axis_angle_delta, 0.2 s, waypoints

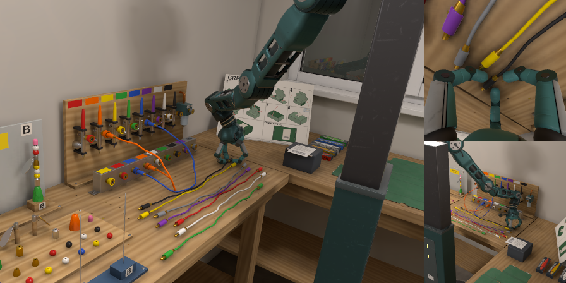R 384 -281 851, 1 -7 -100, 98 22 0, 31, tips 0 -24 136, 21 12 137, -20 12 137. Base. Camera -167 1000 1403, 42 -85 -32, -88 -47 10

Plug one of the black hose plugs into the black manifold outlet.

position: 0.0 0.0 0.0; rotation: -0.44 -0.87 -0.21 0.1; gripper: 3.0; thumb: 0.0 0.1 0.0; index: -0.1 -0.1 0.0; middle: 0.2 0.0 0.0
base: 0.0 0.0 0.0
